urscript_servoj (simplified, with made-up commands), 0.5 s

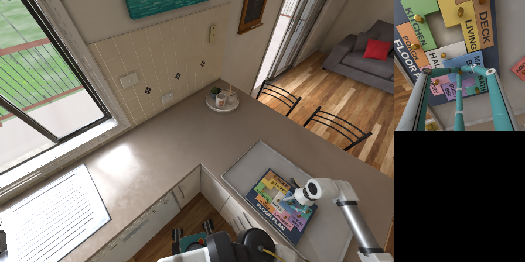R joints 94 132 -89 121 -93 92 -86, 154 -567 46, 0 -5 -100, -27 -96 5, 7, tips 0 -7 199, 8 6 199, -11 6 199. Torso joints 344. Base. Camera 81 -27 961, 59 -12 -80, -20 -98 -1
servoj([1.6374, 2.3026, -1.5466, 2.1055, -1.6181, 1.6044, -1.4967])
rq_move(245)
set_thumb([0.000, -0.007, 0.199])
set_index([0.008, 0.006, 0.199])
set_middle([-0.011, 0.006, 0.199])
set_torso([0.344])
set_base([0.000, 0.000, 0.0000])

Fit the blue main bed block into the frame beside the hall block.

servoj([1.6354, 2.3040, -1.5720, 2.1072, -1.6308, 1.5803, -1.4953])
rq_move(248)
set_thumb([0.000, 0.003, 0.195])
set_index([-0.012, -0.003, 0.190])
set_middle([0.011, -0.003, 0.190])
set_base([0.000, 0.000, 0.0001])
